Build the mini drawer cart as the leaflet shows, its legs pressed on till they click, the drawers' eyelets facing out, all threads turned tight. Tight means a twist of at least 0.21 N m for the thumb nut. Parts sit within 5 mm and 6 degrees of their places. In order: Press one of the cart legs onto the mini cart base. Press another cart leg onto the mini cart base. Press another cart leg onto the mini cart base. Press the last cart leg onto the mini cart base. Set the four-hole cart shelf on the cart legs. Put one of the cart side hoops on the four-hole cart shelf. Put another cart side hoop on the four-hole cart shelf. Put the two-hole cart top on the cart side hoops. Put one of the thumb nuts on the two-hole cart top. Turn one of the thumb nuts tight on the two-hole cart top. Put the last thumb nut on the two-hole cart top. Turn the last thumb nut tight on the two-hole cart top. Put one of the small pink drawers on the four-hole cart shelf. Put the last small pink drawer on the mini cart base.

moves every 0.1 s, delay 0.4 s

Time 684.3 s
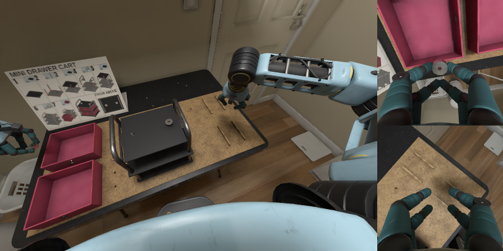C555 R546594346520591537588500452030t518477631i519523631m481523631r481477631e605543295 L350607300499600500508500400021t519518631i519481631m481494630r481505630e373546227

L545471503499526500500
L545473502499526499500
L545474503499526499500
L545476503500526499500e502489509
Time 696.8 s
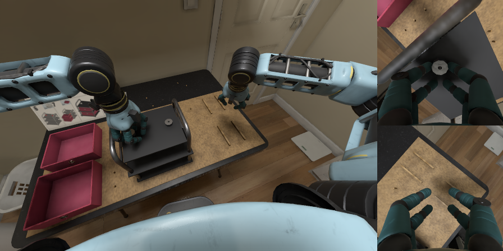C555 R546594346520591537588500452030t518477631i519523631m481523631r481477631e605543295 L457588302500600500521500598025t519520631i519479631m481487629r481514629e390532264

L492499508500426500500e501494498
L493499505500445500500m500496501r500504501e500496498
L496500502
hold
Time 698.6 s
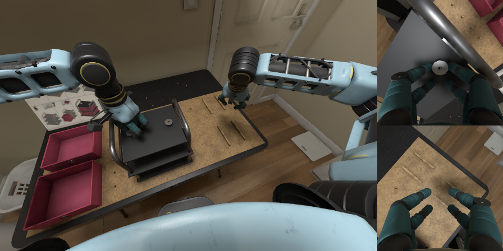C555 R546594346520591537588500452030t518477631i519523631m481523631r481477631e605543295 L454588307500600500411500545023t519520631i519480631m481487628r481513628e391528264

L505500488500574500500t500496499i500508498m500496502r500504502e499505501
L503500487500574500500i500507498m500496501r500504501e498507500
L501499488500567500500t500497499i500506498m500496501r500504501e497507499
L500499490500556500500i500505499m500496501r500504501
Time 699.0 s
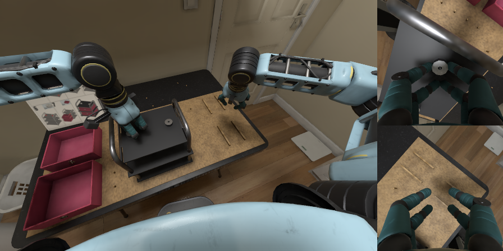C555 R546594346520591537588500452030t518477631i519523631m481523631r481477631e605543295 L456588306500600500437500578023t519519631i519480631m481491627r481508628e391529264

L499499493500537500500i500504499
Lt499496499i500507498m500501500r500499500
L500500498500508500500t499494498i500510497m500504499r500496499
L500500498t500495498i500508497m500503499r500497499
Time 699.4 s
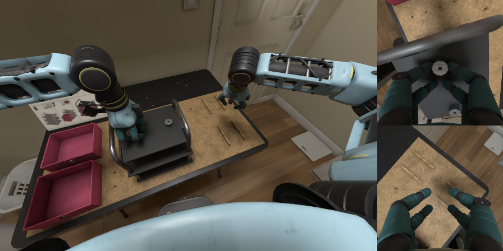C555 R546593346520591537588500452030t518477631i519523631m481523631r481477631e605543295 L457588303500600500509500600023t519519631i519480631m481487629r481513629e390531264

Lt500498500i500504499m500498501r500502501
Lr500503501
hold
Lt500497499
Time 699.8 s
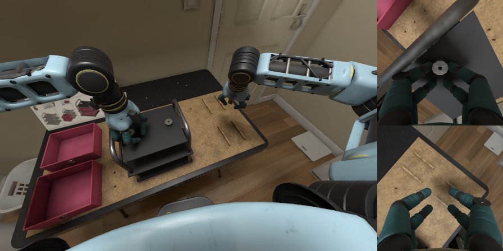C555 R546593346520591537588500452030t518477631i519523631m481523631r481477631e605543295 L457588301500600500533500595022t518519631i519481631m481488629r481512629e390532264

L500500500500495500500t500498500i500502500m500500499
L500500501500486500500t500500499i500500499m500501500r500499500
L500500504500469500500t500502500i500498500m500499500r500501500
L500500507500450500500t500505500i500496500m500496500r500504500e504493502
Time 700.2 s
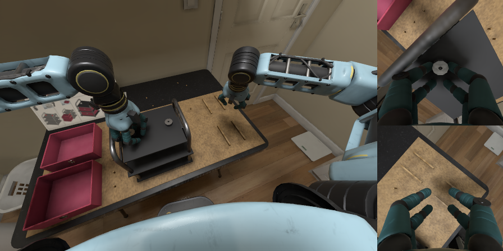C555 R546593346520591537588500452030t518477631i519523631m481523631r481477631e605543295 L457588301500600500533500594023t519520631i519481631m481485630r481514630e390532264

L499500509500435500500t500505500i500495500m500495500r500505500e505491502
L497499510500427500500e504490501
L495499510500424500500t500501500i500499500m500495501r500506501e503492500
L493499509500423500500m500495501r500505501e501493498
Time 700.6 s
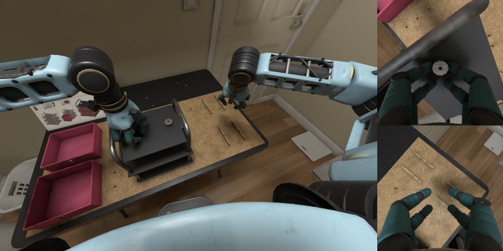C555 R546593346520591537588500452030t518477631i519523631m481523631r481477631e605543295 L457588303500600500507500600027t519522631i519479631m481485630r481515630e390532264

L492500507500435500500r500505501e501495498
L495499503500457500500i500499500m500497501
L497499501i500499500
Lm500498500
